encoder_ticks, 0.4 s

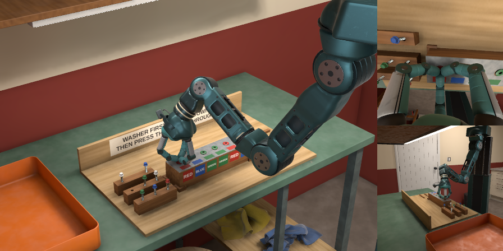R joints 16 23 99 31 -95 137, 527 -68 81, 2 0 -100, -79 -61 -1, 4, tips 0 -10 135, 9 5 136, -9 5 136. Torso joints 712. Base. Camera -156 1149 987, 41 -77 -49, -88 -47 -1
2230,2313,3180,2406,971,3607,4,0,-10,135,9,5,136,-9,5,136,712,0,0,2048

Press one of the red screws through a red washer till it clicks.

2219,2324,3191,2400,948,3629,6,0,-12,136,10,6,136,-10,6,136,712,0,0,2048
